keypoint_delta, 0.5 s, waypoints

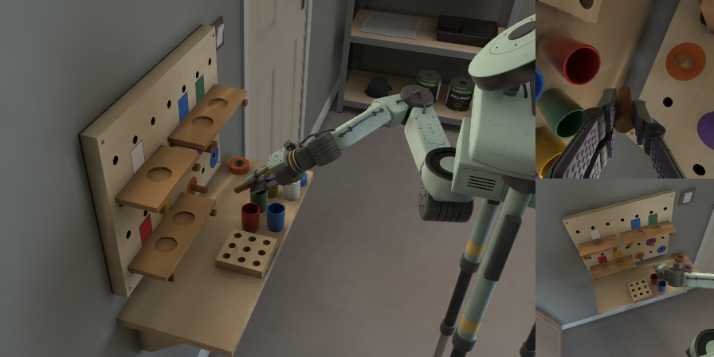R -24 955 1251, -74 63 24, -67 -73 -12, 17. Base. Camera 1100, 1 60 80, 100 -2 0

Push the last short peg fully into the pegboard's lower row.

R493573591425355513472368522
